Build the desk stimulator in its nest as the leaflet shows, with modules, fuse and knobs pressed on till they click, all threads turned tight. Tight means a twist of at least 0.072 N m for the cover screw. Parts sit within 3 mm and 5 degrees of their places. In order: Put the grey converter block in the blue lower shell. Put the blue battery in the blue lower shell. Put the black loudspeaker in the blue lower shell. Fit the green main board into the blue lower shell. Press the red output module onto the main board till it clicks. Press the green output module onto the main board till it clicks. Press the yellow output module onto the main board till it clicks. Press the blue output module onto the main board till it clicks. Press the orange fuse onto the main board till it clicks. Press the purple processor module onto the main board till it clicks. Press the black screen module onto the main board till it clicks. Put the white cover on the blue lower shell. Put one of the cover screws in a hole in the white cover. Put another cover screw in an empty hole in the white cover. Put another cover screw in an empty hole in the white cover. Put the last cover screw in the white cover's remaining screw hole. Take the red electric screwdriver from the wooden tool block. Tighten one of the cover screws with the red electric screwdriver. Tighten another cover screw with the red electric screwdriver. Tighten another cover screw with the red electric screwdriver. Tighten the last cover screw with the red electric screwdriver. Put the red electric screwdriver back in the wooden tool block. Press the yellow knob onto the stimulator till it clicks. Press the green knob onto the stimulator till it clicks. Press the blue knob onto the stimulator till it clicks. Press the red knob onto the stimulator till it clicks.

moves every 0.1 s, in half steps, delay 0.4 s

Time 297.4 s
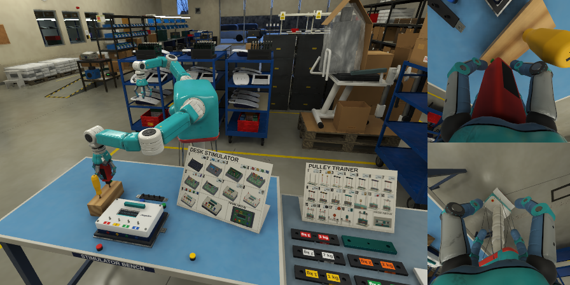C527 R369620685500600500599500515072t500457623i543500623m500543623r457500623e417569739 L367664491499600502482501402056t500535623i534500623m500466623r465500623e436610469

L502398502
L502402500
L502422500
L502456500
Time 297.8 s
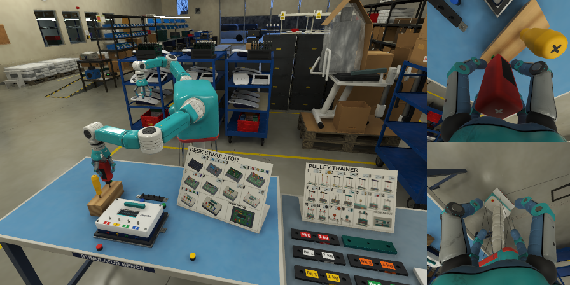C527 R369620685500600500599500515072t500457623i543500623m500543623r457500623e417569739 L367657491499600502482501402058t500536623i535500623m500465623r464500623e436607469

L502484500
hold
L500498500
L506498496t500496500i495500500m500505500r506500500
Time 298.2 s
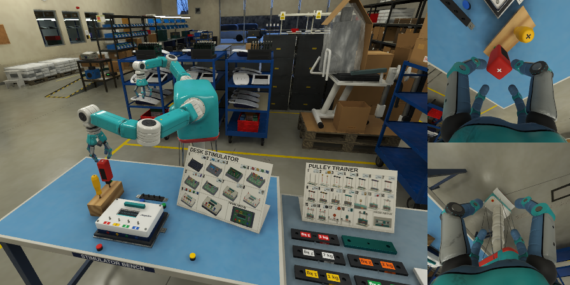C527 R369620685500600500599500515072t500457623i543500623m500543623r457500623e417569739 L367638491499600502482501402058t500536623i535500623m500465623r464500623e435599470

L531498478500496500500t500489500i490500500
L561498454500488500500i495500500m500506500r506500500
L586498433500474500500t500496500i495500500m500506500r506500500
L599498422500460500500t500498500i496500500m500506500r505500500
